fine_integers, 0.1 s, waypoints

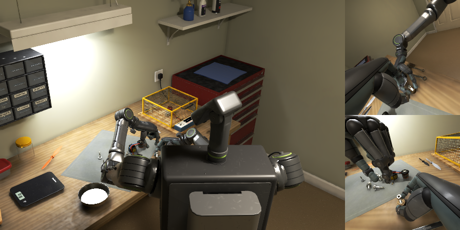R 758 173 880, -35 60 -72, 87 50 0, 10, tips 18 37 148, 19 75 149, 8 53 75, -12 51 67, -26 50 61. L 738 210 973, 5 -14 -99, -33 93 -15, 17, tips 18 -32 148, 18 -81 149, 7 -52 88, -12 -48 78, -25 -46 70. Camera -845 220 2075, 86 -7 -50, -5 -100 4
75757,17323,88002,-12154,-21048,-4929,962,1779,3678,14785,1860,7509,14873,780,5331,7474,-1200,5082,6691,-2616,4996,6089,73782,20978,97313,-5199,30661,-2280,1698,1827,-3158,14778,1834,-8079,14905,727,-5193,8757,-1183,-4767,7784,-2506,-4636,7019

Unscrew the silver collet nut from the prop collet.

75719,17337,87934,-12164,-21024,-4865,0,1754,4969,14389,2014,6379,14499,774,5342,7540,-1195,5043,6690,-2533,4909,6150,73850,20969,97215,-5201,30665,-2280,1501,1827,-3360,14719,1789,-7816,14841,727,-5141,8795,-1183,-4817,7826,-2513,-4640,7106
